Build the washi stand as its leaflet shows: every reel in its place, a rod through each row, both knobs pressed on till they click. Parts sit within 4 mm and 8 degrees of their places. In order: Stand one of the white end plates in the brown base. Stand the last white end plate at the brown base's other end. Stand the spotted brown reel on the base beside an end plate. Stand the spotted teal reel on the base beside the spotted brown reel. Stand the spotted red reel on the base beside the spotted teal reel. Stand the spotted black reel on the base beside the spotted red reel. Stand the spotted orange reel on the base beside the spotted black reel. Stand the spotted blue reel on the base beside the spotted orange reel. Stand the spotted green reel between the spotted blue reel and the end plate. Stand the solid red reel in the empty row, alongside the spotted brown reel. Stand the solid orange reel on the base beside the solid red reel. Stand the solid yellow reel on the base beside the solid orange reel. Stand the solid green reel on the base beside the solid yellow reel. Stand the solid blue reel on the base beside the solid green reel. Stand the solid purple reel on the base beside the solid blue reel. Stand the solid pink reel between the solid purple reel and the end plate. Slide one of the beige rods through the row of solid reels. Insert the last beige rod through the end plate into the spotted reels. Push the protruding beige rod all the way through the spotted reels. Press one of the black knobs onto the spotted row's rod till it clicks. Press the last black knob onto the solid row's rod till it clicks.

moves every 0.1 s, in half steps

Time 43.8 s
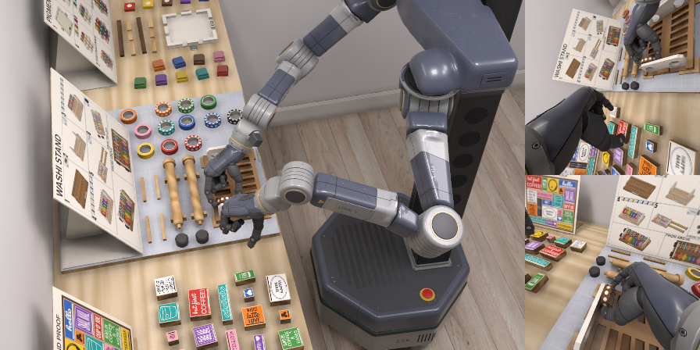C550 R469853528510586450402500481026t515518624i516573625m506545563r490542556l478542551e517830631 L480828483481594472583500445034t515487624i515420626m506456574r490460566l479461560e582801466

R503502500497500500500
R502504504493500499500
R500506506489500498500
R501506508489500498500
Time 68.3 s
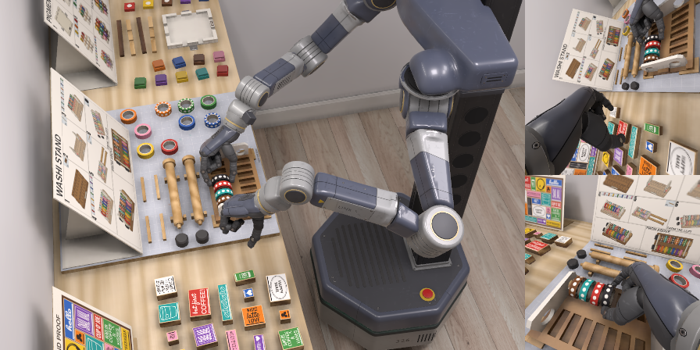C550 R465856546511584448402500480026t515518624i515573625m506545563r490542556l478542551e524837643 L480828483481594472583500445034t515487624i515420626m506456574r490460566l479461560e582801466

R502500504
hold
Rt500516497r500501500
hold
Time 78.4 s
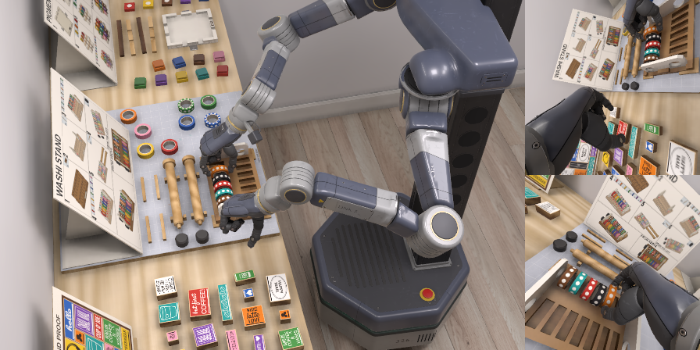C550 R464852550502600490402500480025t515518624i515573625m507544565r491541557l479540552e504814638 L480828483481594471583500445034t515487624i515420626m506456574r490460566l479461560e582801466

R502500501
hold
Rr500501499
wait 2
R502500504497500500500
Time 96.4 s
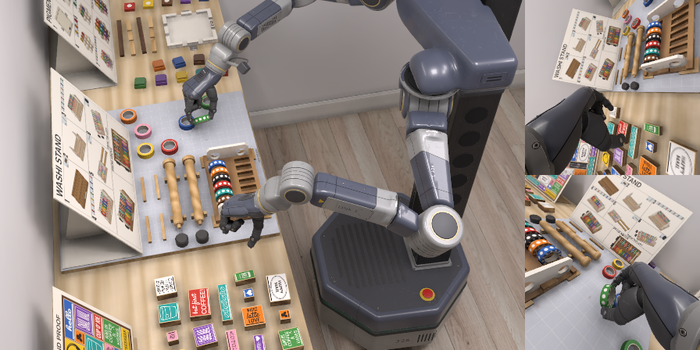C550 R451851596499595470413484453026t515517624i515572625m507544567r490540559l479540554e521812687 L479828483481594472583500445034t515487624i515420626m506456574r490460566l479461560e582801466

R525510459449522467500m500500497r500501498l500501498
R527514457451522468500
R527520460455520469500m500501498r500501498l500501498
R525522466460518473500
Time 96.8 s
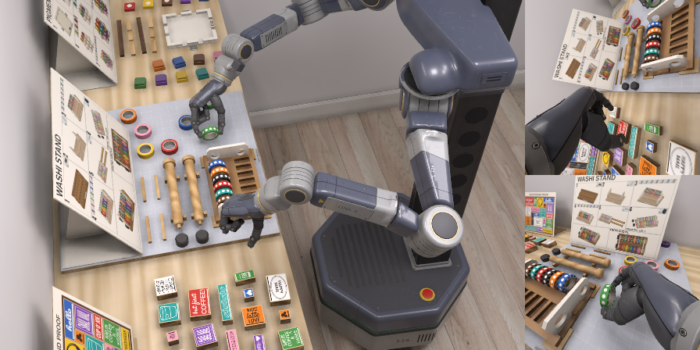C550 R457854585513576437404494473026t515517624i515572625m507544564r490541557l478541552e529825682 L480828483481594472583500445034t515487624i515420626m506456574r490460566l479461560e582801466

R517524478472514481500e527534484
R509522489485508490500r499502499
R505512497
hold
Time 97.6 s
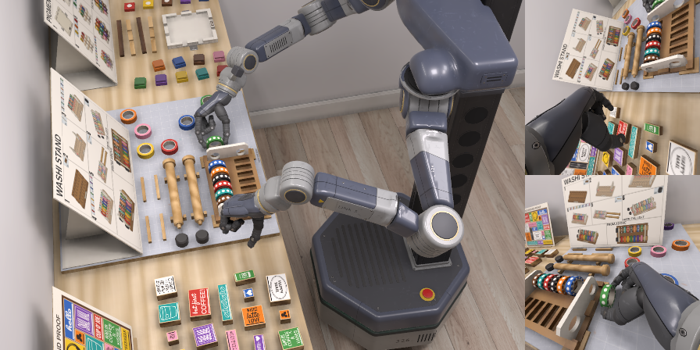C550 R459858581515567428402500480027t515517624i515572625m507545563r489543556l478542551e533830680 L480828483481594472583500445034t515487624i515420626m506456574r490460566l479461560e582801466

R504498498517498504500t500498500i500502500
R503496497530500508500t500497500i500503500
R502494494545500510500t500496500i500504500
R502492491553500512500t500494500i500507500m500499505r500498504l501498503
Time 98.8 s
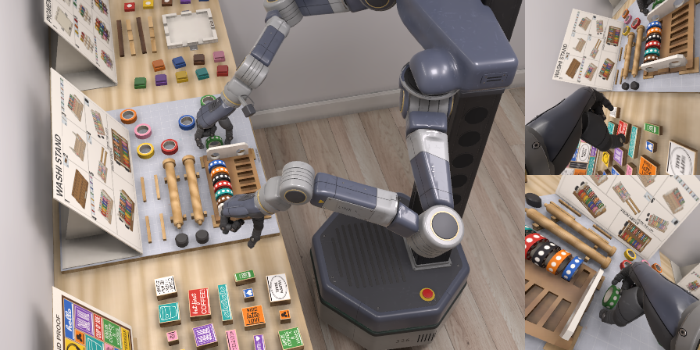C550 R460857580501600493402500480036t515512624i515582625m506543574r490541564l478540558e508813665 L480828483481594472583500445034t515487624i515420626m506456574r490460566l479461560e582801466

Rl501500501
hold
Rr500499501l500499501
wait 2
R502498504t500505500i501495500
R502498507
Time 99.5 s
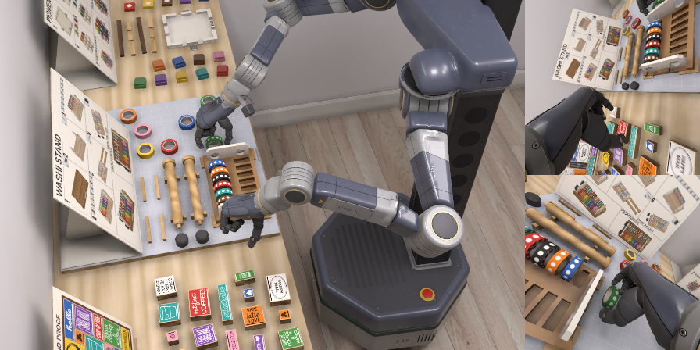C550 R460857580501600493402500480034t515513624i515581625m507543574r490540566l478539560e508813665 L480828483481594472583500445034t515487624i515420626m506456574r490460566l479461560e582801466

Ri500495500
R502496504t500504500i500495500
R502484501500502503500t500504500i500495500
R502466501502504507500t499500500i500498500
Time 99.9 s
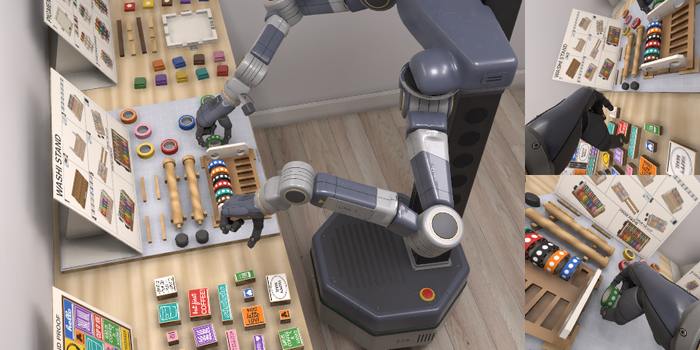C550 R460856581501600493402499480027t515517625i515575626m507543574r490540566l478539560e508812665 L479828483481594472583500445034t515487624i515420626m506456574r490460566l479461560e582801466

R507434495503508521500t500505499i500495499m500500499r500500499e482476490
R512406486507514535500t501511498i501489498m500500497r500500497l501501498e473464474
R514392472513518537500t502517497i502485497l501501497e460452439
R514400454518516531500t501515497m500500497r500500497e457446412
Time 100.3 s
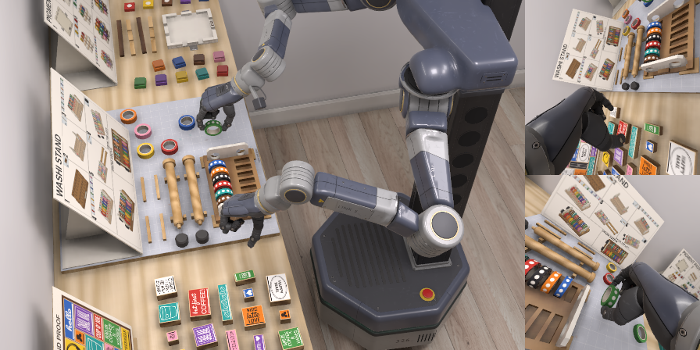C550 R460837578479598500403479489025t515518624i515574625m507543572r490540564l479539558e502805659 L480828483481594471583500445034t515487624i515420626m506456574r490460566l479461560e582801466

R511462433520506507500t501516497i502483497m500500497r500500497l501500497e469462396
R506532423520496483500m500500497r500500497e486484400
R502576443515488468500m500500497r500500497l500500498
R499588470506484463500m500500497r500501497l500500498
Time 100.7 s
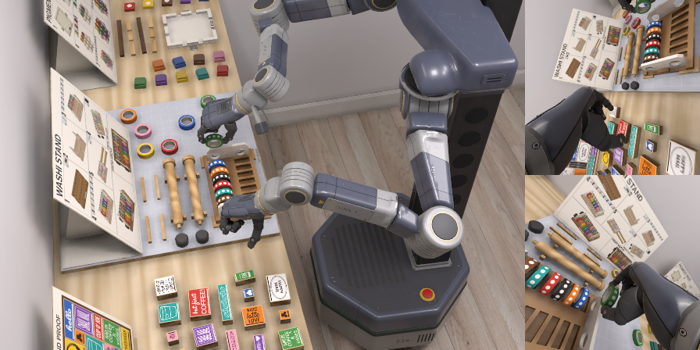C550 R462840563486598513402488485025t515519624i515574626m507544568r490540561l479539555e498801640 L479828483481594472583500445034t515487624i515420626m506456574r490460566l479461560e582801466

R501572490501488474500
R501546498m500500497r500501497l500501498
R502522501498498499500
R502506501498500499500
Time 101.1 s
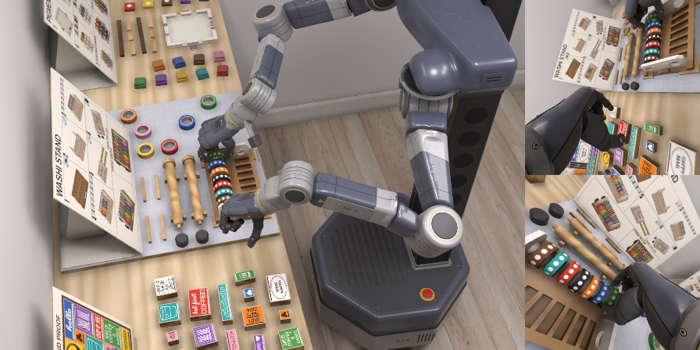C550 R462851562496599514402499480025t515519624i515574626m507544565r490541557l478540552e500806639 L480828483481594471583500445034t515487624i515420626m506456574r490460566l479461560e582801466

Rm500501498r500501499l500501499
hold
hold
R502502504r500501499l500501499
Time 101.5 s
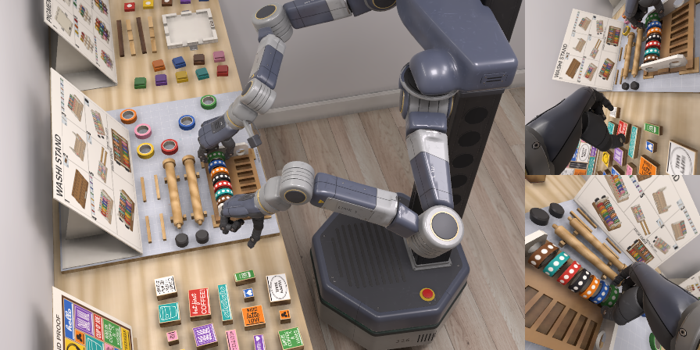C550 R462852562497599513402500480025t515519624i515574626m507545563r490542557l478541551e500806639 L479828483481594472583500445034t515487624i515420626m506456574r490460566l479461560e582801466

R502504504502500501500
R502504504
R502504501
R501504498
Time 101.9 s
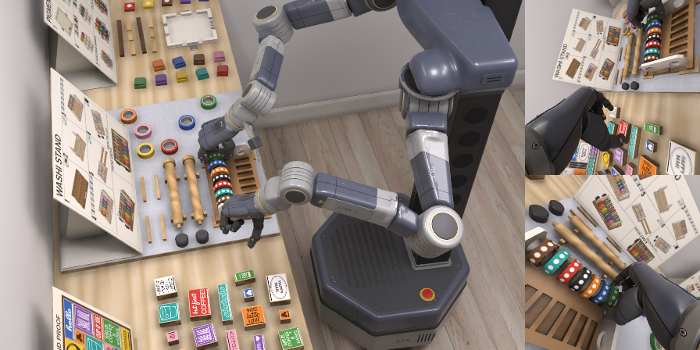C550 R462853562497599514402500480025t515519624i515574626m507545563r490542556l478542551e500806639 L480828483481594472583500445034t515487624i515420626m506456574r490460566l479461560e582801466

R503502497
R503502500496500499500
R502502504493500499500e501502511
R501504508491500498500e501504517
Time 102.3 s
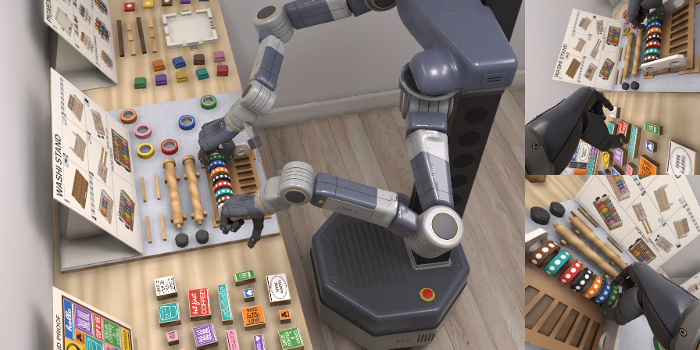C550 R462854562497599511402500480025t515519624i515574626m507545563r490542556l478542551e500807640 L480828483481594472583500445034t515487624i515420626m506456574r490460566l479461560e582801466

R501504508489500498500
R501504508486500498500
R502504507489500498500
R500502506
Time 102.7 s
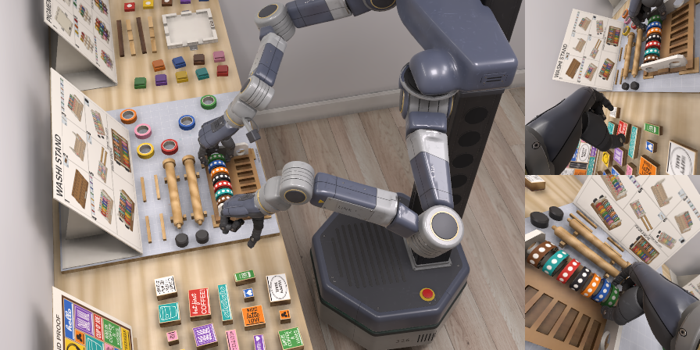C550 R462855563499600503402500480025t515519624i515574626m507545563r490542556l478542551e502809645 L480828483481594472583500445034t515487624i515420626m506456574r490460566l479461560e582801466

R500500503497500500500
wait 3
R503498503t501508499i501492499
R503496503t500501500i500499500
Rt500498500i500501500
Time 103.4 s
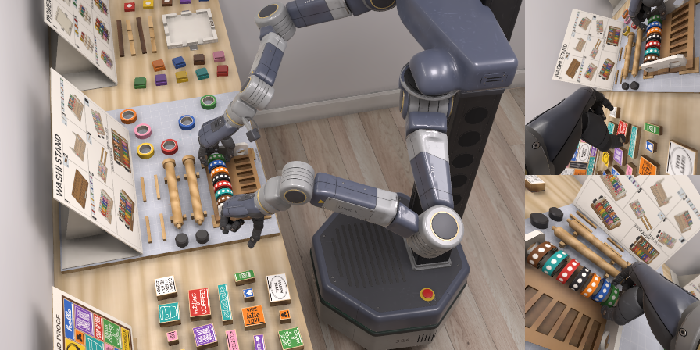C550 R462855563499600502402499480026t515518624i515574626m507545563r490542556l478542551e502810645 L480828483481594472583500445034t515487624i515420626m506456574r490460566l479461560e582801466

R502492501t500497500i500502500
R502480501t500496500i500503500
R499464504503496503500t500493500i500508500m500499503r500499502l500499501
R485440511511480509500t500493500i500509500m500500506r500498506l501497503e484460510
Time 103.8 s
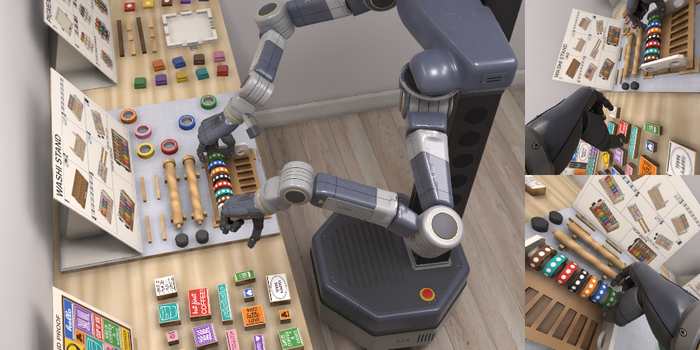C550 R462851563498600503402499479033t515513624i515579626m507544563r490542556l478542551e501808645 L479828483481594472583500445034t515487624i515420626m506456574r490460566l479461560e582801466

R470422519518464519500m500500506r500499505l501498506e480444523
R462432525523454525500t500498500m500500506r500499503l501498505e485448532
R458454527525450527500m500499505r500500502l500500502e493460539
R457476529526448528500m500499504r500500502l500500502e499472544
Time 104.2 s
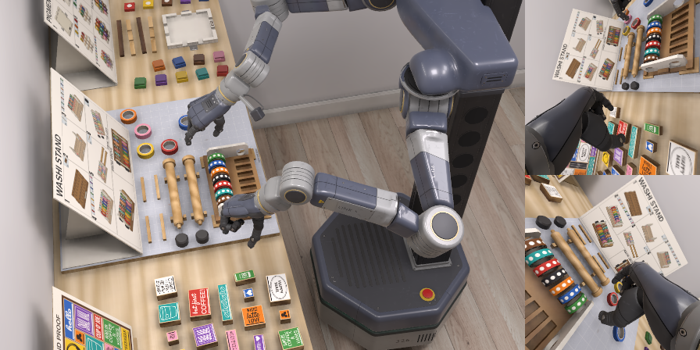C550 R453837568478596515416489448041t515509624i515585626m507544571r490540561l478539556e498797652 L480828483481594472583500445034t515487624i515420626m506456574r490460566l479461560e582801466

R455492530526448528500r500500502e503478548
R456502533526448528500r500500502e506482548
R456506533526448528500r500500502l500500502e509484548
R456526533526448528500m500501501r500500502e512490545
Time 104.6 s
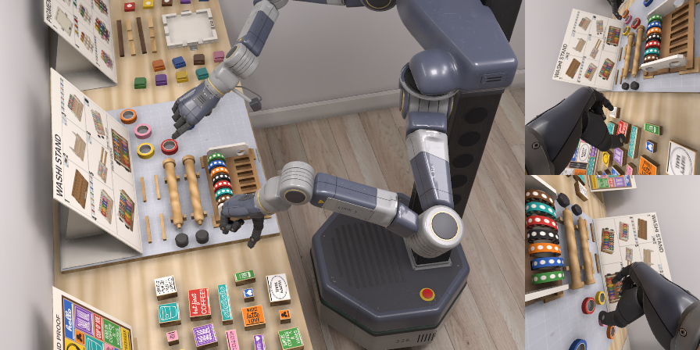C550 R441836574451585520446489417041t515509624i515585626m507543573r490541564l478539558e499793663 L479828483481594472583500445034t515487624i515420626m506456574r490460566l479461560e582801466

R456546533525448527500r500500502l501500501
R460572531522452524500
R466586526519460521500
R481572518512474513500
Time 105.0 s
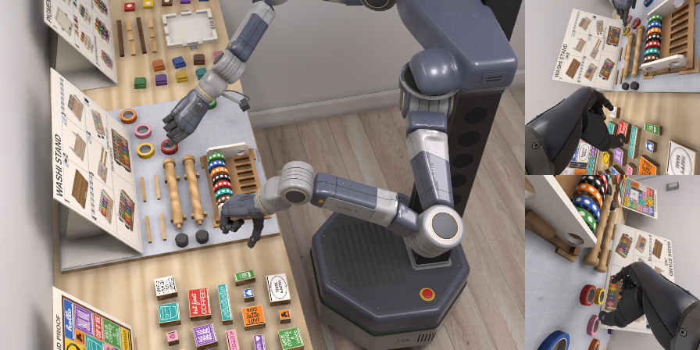C550 R431851580430571513480498402041t515509624i515585626m507544574r490541566l479539559e502795669 L480828483481594472583500445034t515487624i515420626m506456574r490460566l479461560e582801466

R493546508505488507500
R500520503
hold
R502498501500500500500
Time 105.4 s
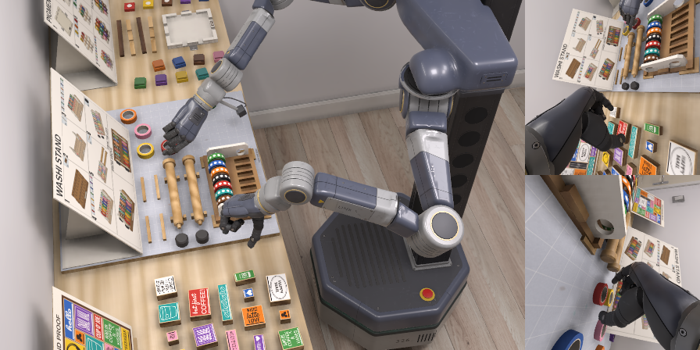C550 R430857581428568510485500401041t515509624i515585626m507544574r490541566l479539559e503798669 L480828483481594472583500445034t515487624i515420626m506456574r490460566l479461560e582801466

R502500501
hold
hold
hold
R502508501t500505500i500497499
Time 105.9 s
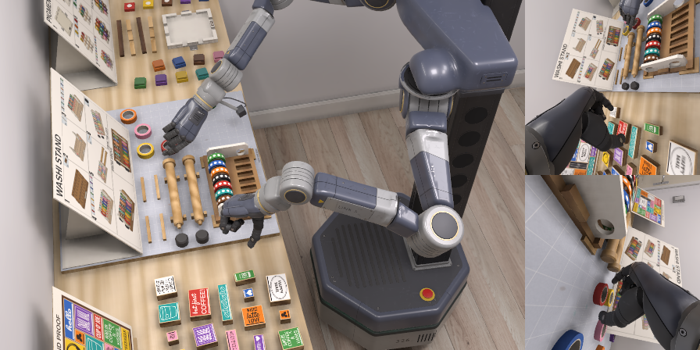C550 R430857581428568511486500401041t515509624i515585626m507544574r490541566l479539559e503798669 L479828483481594472583500445034t515487624i515420626m506456574r490460566l479461560e582801466

R502518501
R502522501t500505500i500496500
R502518501t500504500i500495500
R502510501i500495500
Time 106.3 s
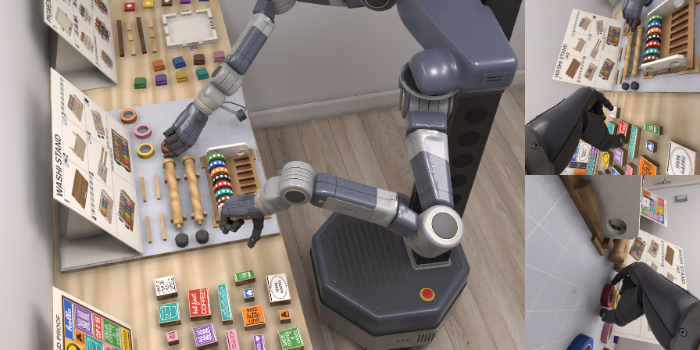C550 R430861581428568511486500401033t515514624i515580625m507544574r490541566l479539559e503801668 L479828483481594472583500445034t515487624i515420626m506456574r490460566l479461560e582801466

Rt500503500i500495500
Rt501504500i500495500
R503498500
R503484500498502499500t501504500i500495500e494484500
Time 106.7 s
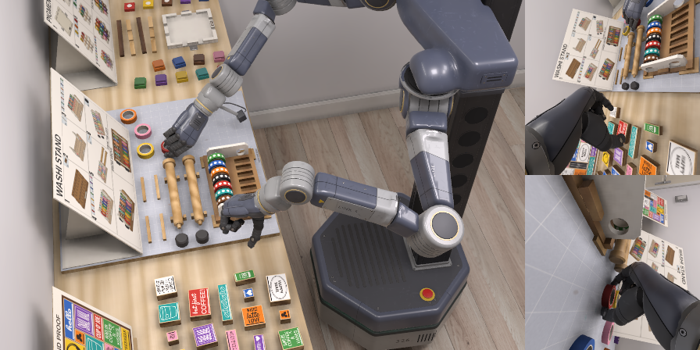C550 R430861581428568511485500401028t515517624i515576625m507544574r490541566l479539559e503801668 L480828483481594472583500445034t515487624i515420626m506456574r490460566l479461560e582801466

R505464497495504496500t500501500i500499500e490474499
R519436484485514487500t500506499i501494499m500500499r500500499e492470503
R535418469473524476500t500513498i501488498m500500497r500500497l500500497e493476499
R552420455467532468500t501516497i502485497e494492489
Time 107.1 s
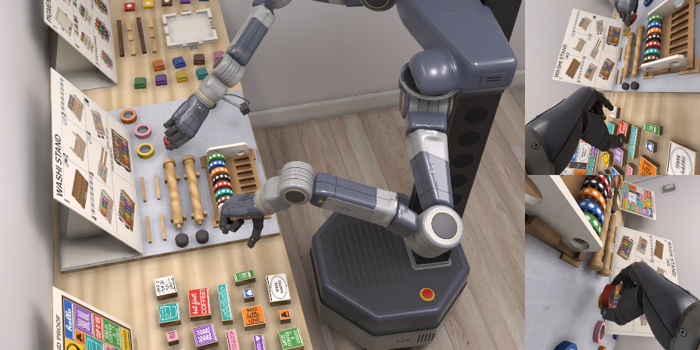C550 R434849577436576509475491404026t515518624i515574625m507544573r490541565l479539559e502796668 L479828483481594472583500445034t515487624i515420626m506456574r490460566l479461560e582801466

R565436443462534464500m500500497r500500497e495516475
R575462432461536463500t501516497i502484497m500500497r500500497l501501498e499538465
R579482428461536463500m500500497l501501498e502550454
R581494428461536463500m500500497r500500497l500501498e508558448
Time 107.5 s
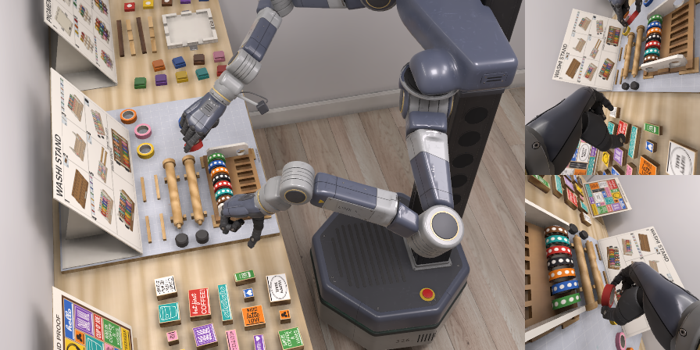C550 R451841562462592498446475420025t515519624i516574625m507544569r490540561l479540555e502803661 L480828483481594472583500445034t515487624i515420626m506456574r490460566l479461560e582801466

R583496429461536466500m500500497r500500497l500500498e510556445
R586498429461536466500e514554441
R584502430461536463500m500500497r499501497l500500498e520554440
R578512435461536463500e529556443
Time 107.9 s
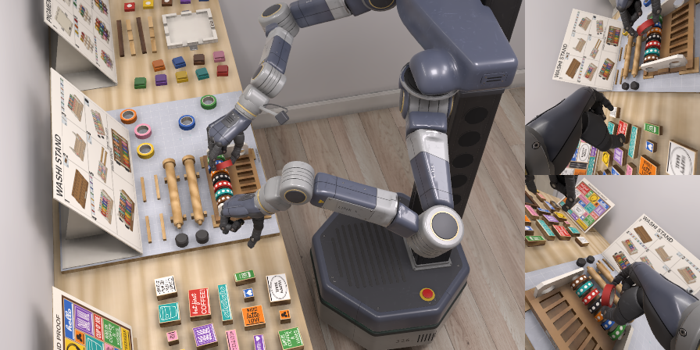C550 R470841545485596476419474447025t515519624i516574625m507544566r490541558l479540553e505815649 L480828483481594472583500445034t515487624i515420626m506456574r490460566l479461560e582801466

R572520441459536465500m500500497l500501498e536558449
R560532452462534467500
R548540463467528471500m500501498r500502499l500501499
R530538478477518480500
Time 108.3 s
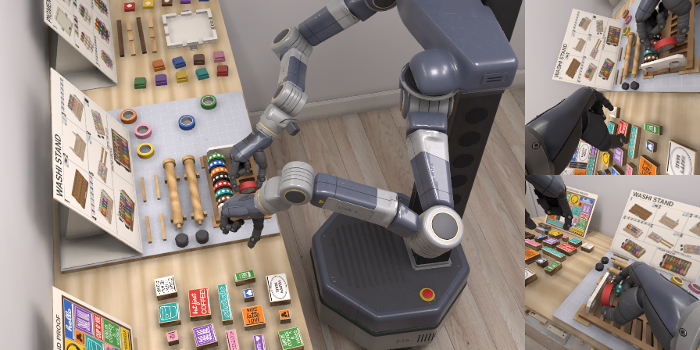C550 R484847533500588452404486475025t515519624i516574625m507544563r490542556l478541551e514828640 L480828483481594472583500445034t515487624i515420626m506456574r490460566l479461560e582801466

R515530492488510490500
R506516500
hold
R502500501500500500500
hold
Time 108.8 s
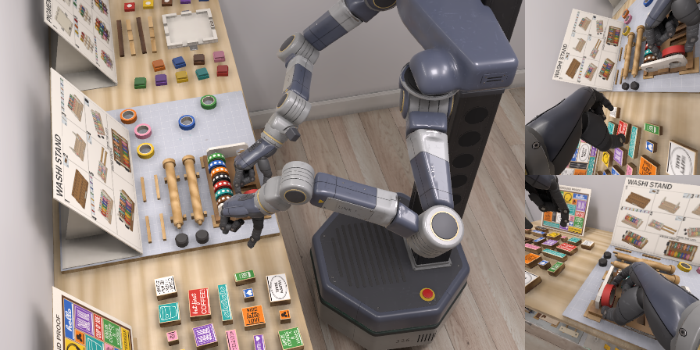C550 R486852531501585448403490480026t515519624i516574625m507545562r490543556l478542551e518831640 L479828483481594472583500445034t515487624i515420626m506456574r490460566l479461560e582801466

hold
hold
R502502504500502500500
R500506506502504501500
R502506504
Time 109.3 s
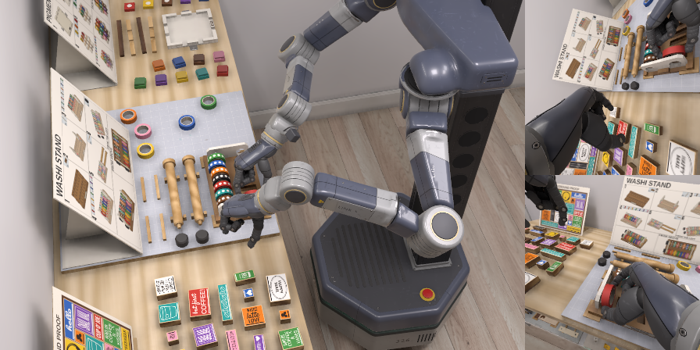C550 R486853531500585448402489482026t515519624i516574625m507545562r490543556l478542551e518832640 L480828483481594472583500445034t515487624i515420626m506456574r490460566l479461560e582801466

R502504501
R501502498
R501502498
R502502501497500500500t502516497
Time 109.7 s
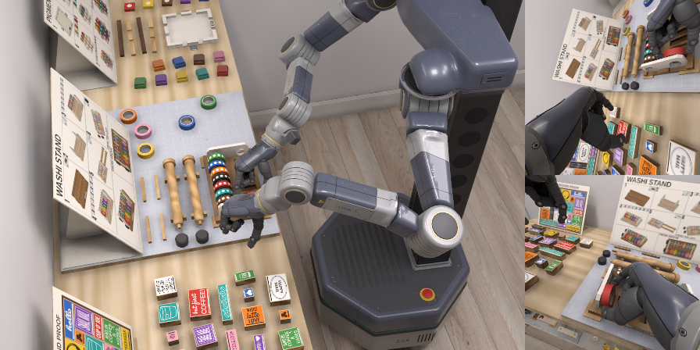C550 R486854531500586448402489482026t515519624i516574625m507545562r490543556l478542551e518832639 L480828483481594472583500445034t515487624i515420626m506456574r490460566l479461560e582801466

R502504504493500499500
R500506506489498498500
R501508508489498498500
R501506508489498498500e511510520
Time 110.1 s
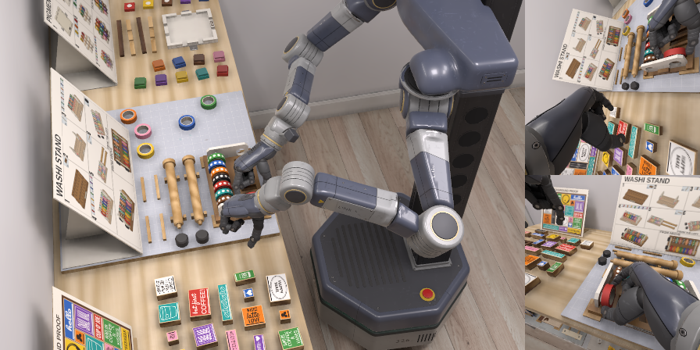C550 R485855532502582443402489482026t515519624i516574625m507545562r490543556l478542551e521835642 L480828483481594472583500445034t515487624i515420626m506456574r490460566l479461560e582801466

R500506506489498498500
R502502504493500499500
hold
hold
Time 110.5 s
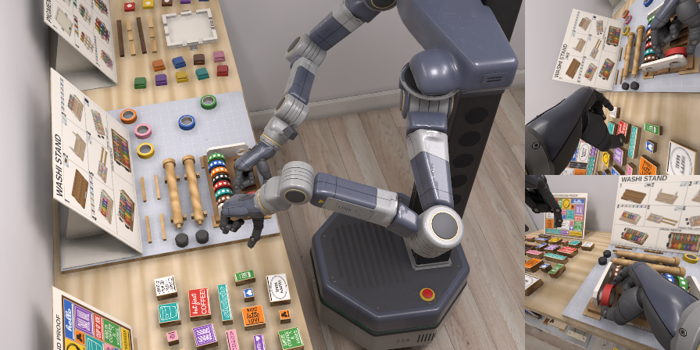C550 R486856532503579438402489482026t516519624i516574625m507545562r490543556l478542551e523836645 L480828483481594472583500445034t515487624i515420626m506456574r490460566l479461560e582801466

hold
hold
R502498501t500508499i500492499
R502496501t499500500i500499500
Rt500498500i500501500
